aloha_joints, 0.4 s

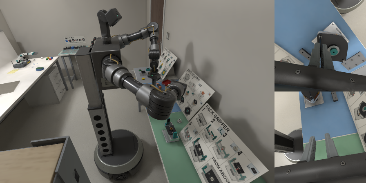R joints 84 63 -99 120 -41 16 58, 431 -217 202, 0 71 -71, 100 0 0, 22. L joints 109 1 -128 117 -48 1 -126, 408 63 156, 0 -1 -100, -55 84 -1, 5. Torso joints 803. Base. Camera 120 -1013 818, 10 83 -55, 99 -15 -4
[1.905, 0.013, -2.232, 2.049, -0.840, 0.021, -2.200, 0.04, 1.461, 1.104, -1.733, 2.090, -0.714, 0.274, 1.009, 0.20, 0.803, 0.000, 0.000, 0.000]

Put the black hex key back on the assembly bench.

[1.913, 0.004, -2.247, 2.047, -0.821, 0.026, -2.376, 0.00, 1.462, 1.104, -1.732, 2.089, -0.715, 0.276, 1.010, 0.20, 0.802, 0.000, 0.000, 0.000]
